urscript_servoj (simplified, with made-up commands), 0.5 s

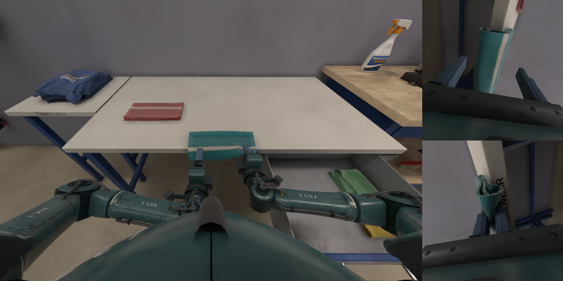R joints 41 43 -87 123 -35 -80 5, 469 -135 831, 98 0 -22, -22 2 -98, 11. L joints 44 25 -97 122 -34 -99 1, 412 39 831, 97 -1 -26, 26 0 97, 91. Torso joints 327. Base. Head 0 46. Camera 110 0 1257, 70 0 -72, 0 -100 0
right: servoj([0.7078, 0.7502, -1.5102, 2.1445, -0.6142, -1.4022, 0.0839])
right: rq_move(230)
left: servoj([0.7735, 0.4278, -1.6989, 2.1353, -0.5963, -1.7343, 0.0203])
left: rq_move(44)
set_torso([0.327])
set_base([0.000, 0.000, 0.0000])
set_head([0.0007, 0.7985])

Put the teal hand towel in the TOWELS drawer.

right: rq_move(241)
left: servoj([0.7555, 0.4289, -1.7216, 2.0838, -0.6457, -1.7047, 0.0600])
set_head([-0.0009, 0.7985])
